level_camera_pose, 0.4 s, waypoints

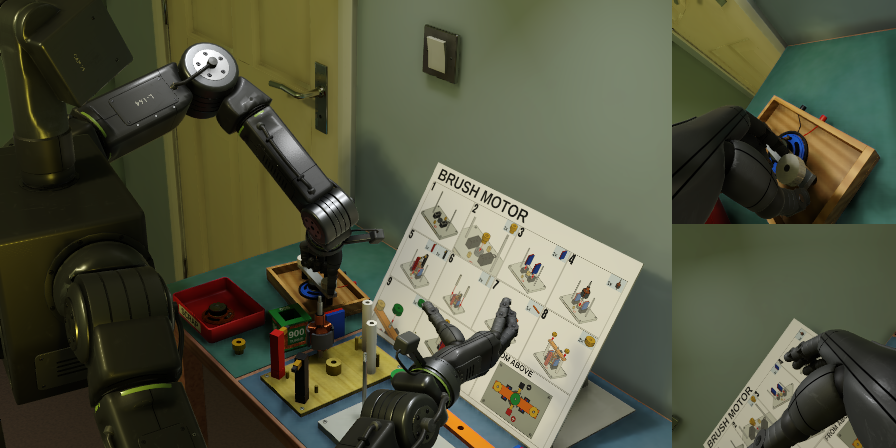R 168 635 1019, -2 -16 99, 100 -1 1, 81, tips 13 -10 103, 18 89 104, 3 90 105, -11 90 102, -24 88 86. L -11 829 1413, 0 100 -1, 16 -1 -99, 22, tips 12 -15 104, 13 -63 105, 5 -36 62, -9 -34 55, -18 -33 49. Base. Camera 884, 0 45 89, 100 0 0
R542659505498484599600499501081t500500500i500500500m500500500r500500500l500500500 L497707603500600499516499401022t500500500i500500500m500500500r500500500l500500500 B500500500

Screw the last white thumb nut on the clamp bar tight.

R542659505498484599600499502081 L497707603500600500527500404022t500501500i500499500
